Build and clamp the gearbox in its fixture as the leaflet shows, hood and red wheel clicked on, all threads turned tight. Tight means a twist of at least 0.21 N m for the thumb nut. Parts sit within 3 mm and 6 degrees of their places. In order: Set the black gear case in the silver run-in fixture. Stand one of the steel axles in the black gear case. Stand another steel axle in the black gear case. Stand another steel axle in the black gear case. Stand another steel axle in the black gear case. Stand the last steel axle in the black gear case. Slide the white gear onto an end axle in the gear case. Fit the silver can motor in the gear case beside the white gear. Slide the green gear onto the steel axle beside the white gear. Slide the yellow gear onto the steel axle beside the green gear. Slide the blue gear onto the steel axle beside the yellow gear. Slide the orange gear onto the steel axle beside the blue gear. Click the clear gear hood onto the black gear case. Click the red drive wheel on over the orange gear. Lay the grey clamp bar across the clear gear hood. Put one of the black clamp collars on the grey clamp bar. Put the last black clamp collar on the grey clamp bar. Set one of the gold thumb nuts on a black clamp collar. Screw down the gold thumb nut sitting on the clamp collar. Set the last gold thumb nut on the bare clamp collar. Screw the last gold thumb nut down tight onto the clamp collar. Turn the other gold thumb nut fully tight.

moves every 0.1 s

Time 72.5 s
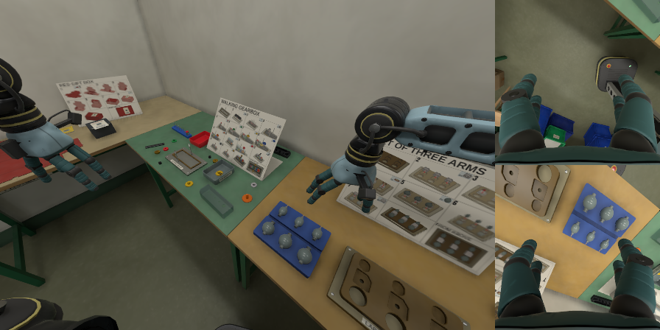C541 R559588316500600500402500520112t519434631i519566631m481566631r481434631e608526258 L396571320500600500598500480111t519566631i519434631m481434631r481566631e378533248

R501500499 L501499499
R501498499 L501498499
R501494499e500494501 L501494499e500495501
R501487499e500488500 L500488498e500488500
R500481498e500481500 L500480498e500480500
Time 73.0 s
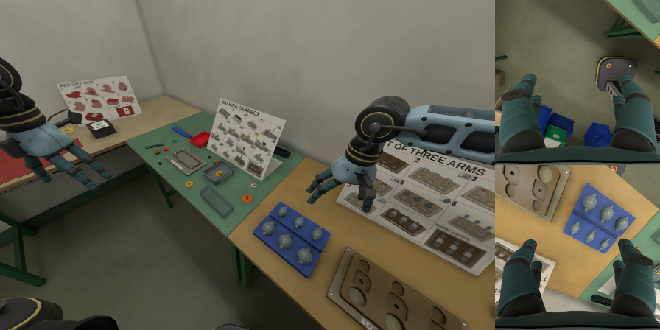C541 R559588316500600500402500520112t519434631i519566631m481566631r481434631e608526258 L396571320500600500598500480111t519566631i519434631m481434631r481566631e378533248

R500474498e500476500 L501474498e500476501
R501468498e499472500 L501467499e500474502
R501467499e499471500 L501467499e500473503
R501469499e499472500 L501469499e500473502
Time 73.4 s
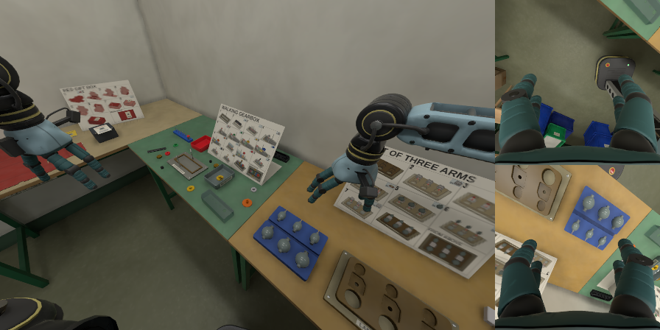C541 R559587316500600500402500520112t519434631i519566631m481566631r481434631e608525257 L396570320500600500598500480111t519566631i519434631m481434631r481566631e378532248

R500471499e500473501 L501471498e500474501
R501472499e500473501 L501471498e500473501
R501472499e500472501 L500471498e500473501
R501473499e500472501 L500472499e500472501
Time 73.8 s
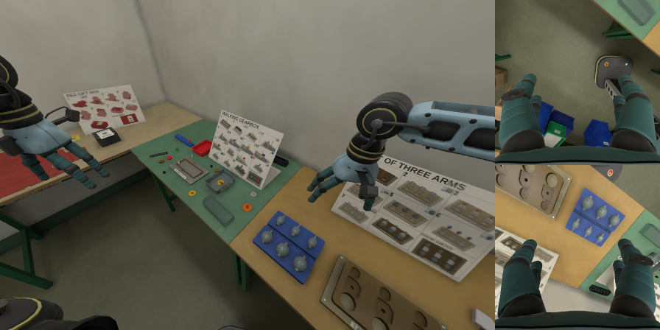C541 R559586316500600500402500520112t519434631i519566631m481566631r481434631e608526257 L396569320500600500598500480111t519566631i519434631m481434631r481566631e378533248

R501472499e500472501 L501472499e500472501
R500472499e500472501 L501471499e500472501
R501471499e500472500 L501471498e500472501
R501472498e500472500 L501471498e500472501
